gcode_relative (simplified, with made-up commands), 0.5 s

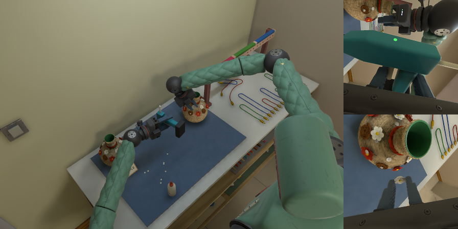R 765 -325 973, -29 -40 -87, -32 -82 49, 23. L 723 -114 1062, -20 -98 0, 0 0 100, 46. Base. Camera 53 427 2083, 51 -42 -75, -67 -74 -4

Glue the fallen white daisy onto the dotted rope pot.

T1 G91 G1 X36.9 Y-3.4 Z-9.3 A0.0 B0.1 C0.1 S21.9
T2 G91 G1 X0.3 Y0.2 Z-0.1 A0.2 B0.0 C0.0 S45.0
